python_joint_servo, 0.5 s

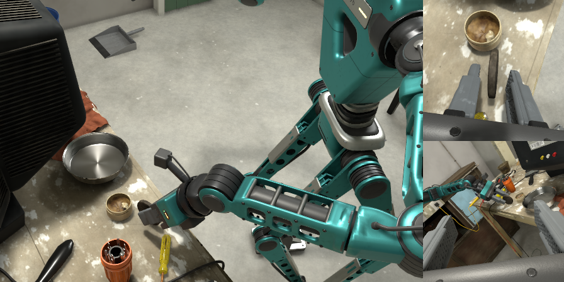R joints 34 42 -7 82 -55 85 -43, 497 -236 255, 13 99 -7, 91 -15 -39, 94. L joints 45 65 -60 103 -107 43 -20, 514 269 42, 50 -38 -77, -74 -65 -16, 33. Torso joints 156. Camera 524 760 721, -15 -70 -70, -99 14 8
right.servo_j([0.595, 0.728, -0.117, 1.429, -0.952, 1.487, -0.746])
right.gripper.move(0.094)
left.servo_j([0.777, 1.138, -1.042, 1.790, -1.862, 0.752, -0.347])
left.gripper.move(0.033)
torso.move(0.156)

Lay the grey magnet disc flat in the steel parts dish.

left.servo_j([0.688, 1.193, -1.037, 1.804, -1.808, 0.520, -0.169])
